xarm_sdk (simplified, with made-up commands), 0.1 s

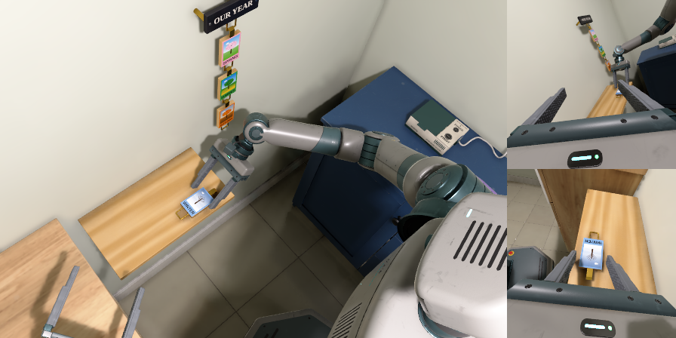R 585 -180 899, 18 66 -73, 96 -26 0, 74. L 553 191 1136, 39 -92 -7, -86 -34 -37, 128. Base. Camera 245 263 2062, 20 -45 -87, -83 -55 9
right.set_servo_cartesian([585.0, -180.4, 898.8, -179.8, -43.5, 74.5])
right.set_gripper_position(491)
left.set_servo_cartesian([553.0, 191.5, 1135.7, -100.7, -67.6, -147.0])
left.set_gripper_position(850)
base.move(0.0, 0.0, 0.0)

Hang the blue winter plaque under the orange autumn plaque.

right.set_servo_cartesian([585.8, -176.4, 888.4, -179.8, -43.4, 74.3])
left.set_servo_cartesian([553.0, 191.6, 1135.8, -100.5, -67.6, -147.1])
